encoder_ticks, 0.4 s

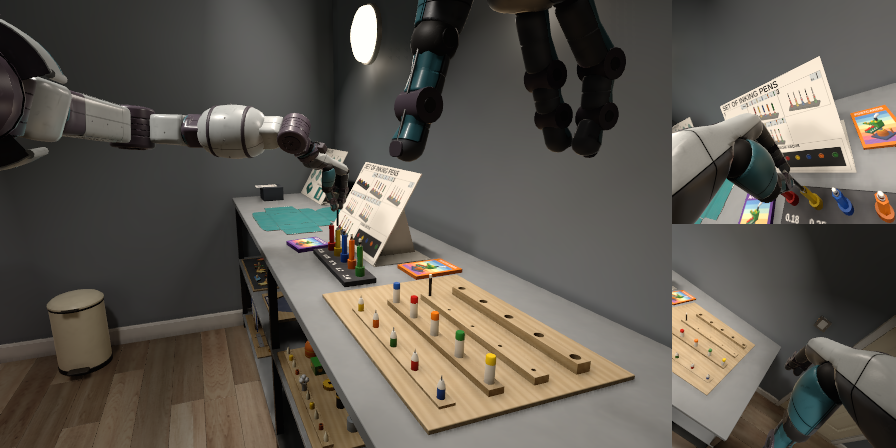R joints 42 108 -4 130 88 -61 43, 546 -408 406, 0 0 -100, 100 0 0, 119, tips 21 -14 152, 30 130 154, 6 130 155. L joints 94 71 -74 101 45 -65 65, 783 502 177, 9 3 -100, -89 -44 -10, 0, tips 22 -47 153, 24 -69 155, 9 -56 78. Torso joints 462. Base. Camera 323 -657 415, 36 90 -23, 93 -37 -2
2529,3281,2007,3529,3051,1358,2542,119,21,-14,152,30,130,154,6,130,155,3119,2852,1208,3197,2565,1306,2787,0,22,-47,153,24,-69,155,9,-56,78,462,0,0,2048

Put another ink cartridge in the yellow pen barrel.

2529,3281,2007,3529,3051,1358,2542,119,21,-14,152,30,130,154,6,130,155,3114,2850,1207,3196,2560,1311,2791,0,23,-55,150,25,-62,153,9,-56,78,463,0,0,2048
